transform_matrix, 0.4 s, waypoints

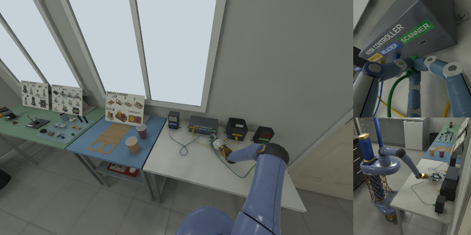R 743 19 53, 88 42 -22, -9 -30 -95, 5, tips 0 -7 145, 7 7 143, -9 10 145. Base. Camera 25 168 779, 77 16 -62, 20 -98 0
matrix: 0.465 -0.092 0.880 0.743 -0.855 -0.302 0.421 0.019 0.227 -0.949 -0.220 0.053; gripper: 0.005; thumb: 0.000 -0.007 0.145; index: 0.007 0.007 0.143; middle: -0.009 0.010 0.145
base: 0.000 0.000 0.000

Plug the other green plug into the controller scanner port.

matrix: 0.470 -0.084 0.878 0.745 -0.853 -0.300 0.428 0.017 0.228 -0.950 -0.213 0.053; gripper: 0.000; thumb: 0.000 0.008 0.135; index: -0.001 0.004 0.139; middle: 0.007 -0.007 0.132
